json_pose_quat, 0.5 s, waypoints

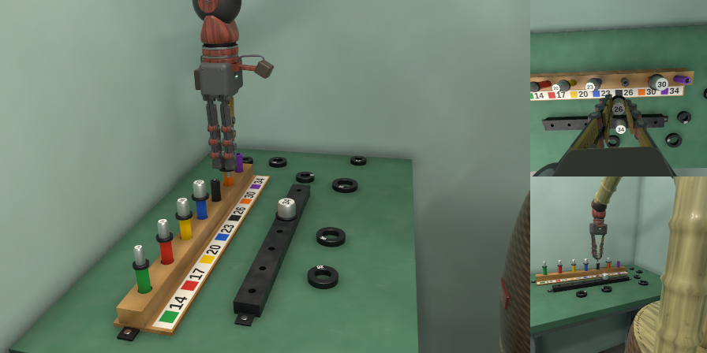R 715 -17 941, 0 1 -100, 0 -100 -1, 24. Camera 419 789 1268, 24 -88 -40, -97 -25 -3
{"arm": {"position": [0.715, -0.017, 0.941], "rotation": [0.005, -1.000, 0.000, 0.000], "gripper": 0.024}}

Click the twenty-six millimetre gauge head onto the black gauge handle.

{"arm": {"position": [0.750, -0.036, 0.940], "rotation": [0.000, -1.000, 0.000, -0.002], "gripper": 0.014}}
